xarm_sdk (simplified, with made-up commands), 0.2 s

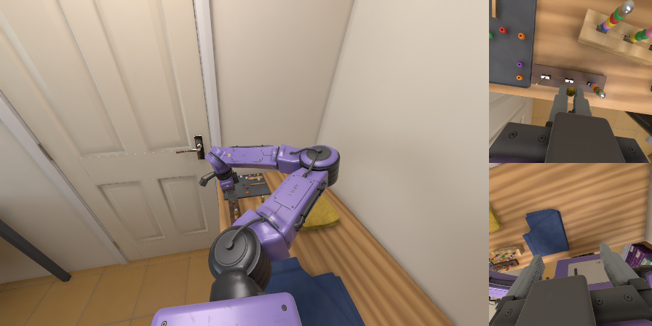R 355 46 496, 0 0 -100, 0 -100 0, 94. L 64 607 126, 23 1 -97, 6 -100 0, 14. Base. Head 84 33. Camera 60 89 636, 9 83 -55, 99 -10 0
right.set_servo_cartesian([355.4, 46.2, 496.4, -180.0, 0.1, 0.0])
right.set_gripper_position(850)
left.set_servo_cartesian([64.4, 607.1, 125.6, -179.9, -13.1, 3.3])
left.set_gripper_position(124)
base.move(0.0, 0.0, 0.0)
head.move(84.0, 33.1)

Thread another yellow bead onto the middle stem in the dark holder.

right.set_servo_cartesian([355.3, 46.6, 496.4, -180.0, 0.1, 0.0])
left.set_servo_cartesian([64.5, 607.3, 106.4, -179.8, -13.1, 3.3])
left.set_gripper_position(89)
